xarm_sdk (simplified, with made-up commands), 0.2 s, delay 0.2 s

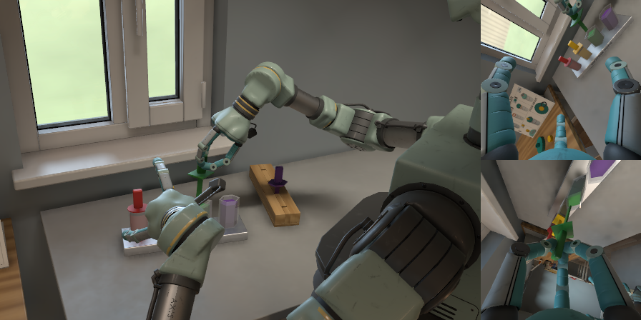R 608 -79 217, 34 49 -80, -81 58 1, 5, tips 0 -15 145, 5 6 143, -5 7 142. L 495 159 257, 77 -52 -37, -64 -64 -43, 142, tips 0 82 147, 71 -41 147, -71 -41 147. Base. Camera -61 692 759, 52 -72 -46, -79 -61 6
right.set_servo_cartesian([607.6, -79.0, 216.6, 179.6, 36.5, -126.0])
right.set_gripper_position(29)
right.move_thumb(0.0, -14.7, 144.8)
right.move_index(5.0, 6.3, 143.3)
right.move_middle(-4.6, 7.0, 141.8)
left.set_servo_cartesian([495.1, 158.6, 256.7, -130.9, -55.2, -88.6])
left.set_gripper_position(850)
left.move_thumb(0.0, 82.0, 146.6)
left.move_index(71.1, -41.1, 146.5)
left.move_middle(-71.1, -41.0, 146.5)
base.move(0.0, 0.0, 0.0)

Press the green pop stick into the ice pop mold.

right.set_servo_cartesian([607.7, -81.4, 216.1, 179.6, 36.5, -126.0])
right.set_gripper_position(257)
right.move_thumb(0.0, 21.1, 116.8)
right.move_index(-30.8, -18.0, 101.3)
right.move_middle(28.2, -16.3, 103.8)
left.set_servo_cartesian([495.2, 158.7, 256.7, -131.0, -55.1, -88.6])
base.move(0.1, -0.1, 0.0)
